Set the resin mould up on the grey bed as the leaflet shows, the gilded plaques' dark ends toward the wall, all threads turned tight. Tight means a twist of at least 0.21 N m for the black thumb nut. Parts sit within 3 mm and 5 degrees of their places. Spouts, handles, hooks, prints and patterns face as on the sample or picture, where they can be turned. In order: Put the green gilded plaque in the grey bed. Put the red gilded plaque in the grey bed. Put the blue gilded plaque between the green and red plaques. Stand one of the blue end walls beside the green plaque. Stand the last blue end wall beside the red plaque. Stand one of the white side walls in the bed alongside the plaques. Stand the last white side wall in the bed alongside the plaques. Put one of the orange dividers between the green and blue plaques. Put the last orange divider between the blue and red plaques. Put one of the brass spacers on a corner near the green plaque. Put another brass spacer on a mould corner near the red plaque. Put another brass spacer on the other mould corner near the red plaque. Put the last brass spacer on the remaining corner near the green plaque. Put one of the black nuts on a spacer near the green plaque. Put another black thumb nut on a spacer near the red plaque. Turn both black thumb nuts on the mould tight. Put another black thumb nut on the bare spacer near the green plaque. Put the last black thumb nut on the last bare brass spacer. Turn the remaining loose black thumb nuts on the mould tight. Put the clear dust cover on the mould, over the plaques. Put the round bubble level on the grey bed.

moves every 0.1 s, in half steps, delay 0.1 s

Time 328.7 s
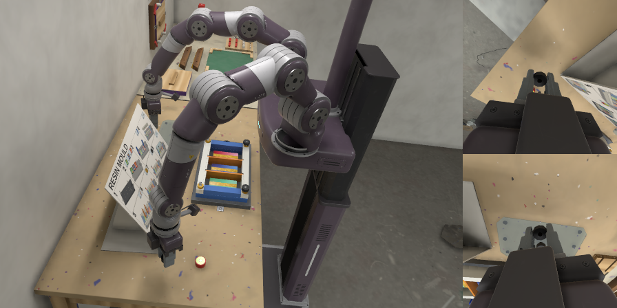C538 R448713557499600500465499594026e491601551 L480709395500600500441500581025e505590411

R559442513500426498500 L464446441500440500500
R557444512500428498500 L471456453498450500500
R550450513501438496500 L482470470498464500500
R543458511500448498500 L489480483500480500500
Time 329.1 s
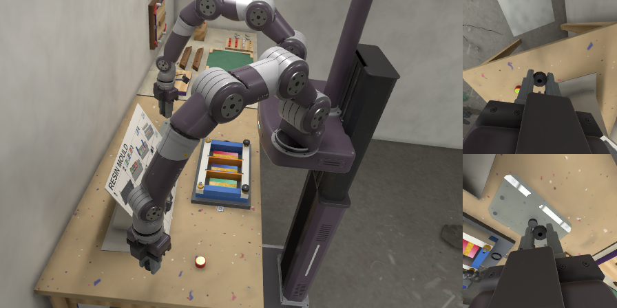C538 R460700559499600500422499563026e497584553 L473699383500600500412500548025e506586407

R531472507500464498500 L497490493500490502500
R520484504500480498500
R507492504500490500500 L502498502
R503496503
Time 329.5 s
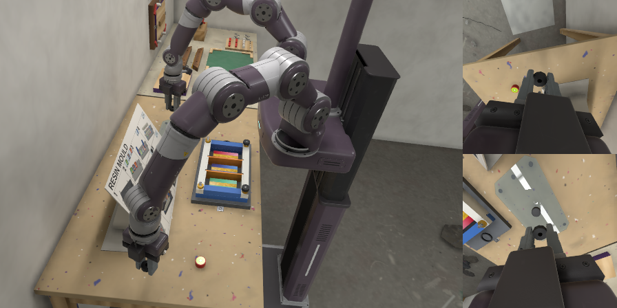C538 R465695561500600500410499543026e501577553 L472698381499600500409500542025e507585406

hold
hold
hold
B496494500
B488484499
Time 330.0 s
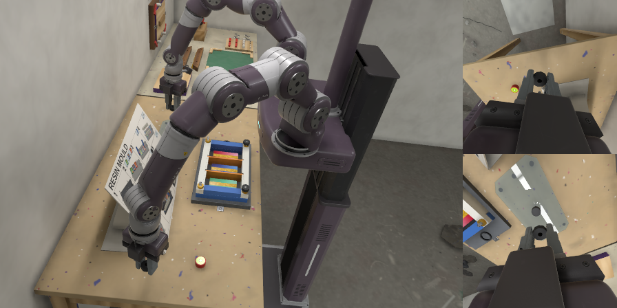C538 R465695561499600500409499542026e501577554 L472698381500600499409500542025e507585406

L505494505 B480472499
B473463499
B468456499
R503498505498500500500 B465452498
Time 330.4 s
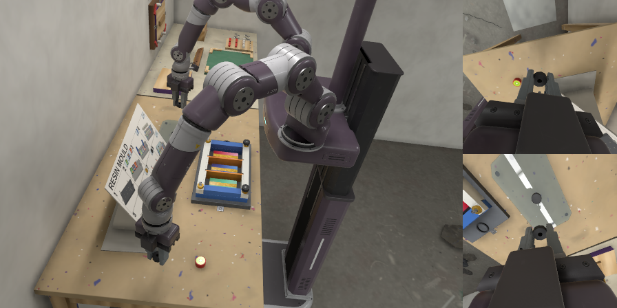C538 R474695571500600501410499543026e510576565 L479698392500600500409500543025e515584417

B465451498
B467454499
B471460499
B476467499
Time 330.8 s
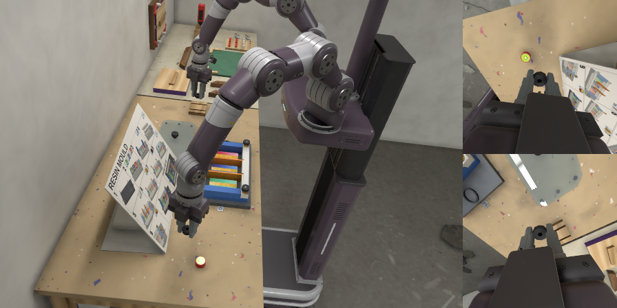C538 R491695592500600500410500543026e526577585 L496697413499600499410500543025e531585437

B483477499
B491488500
hold
hold
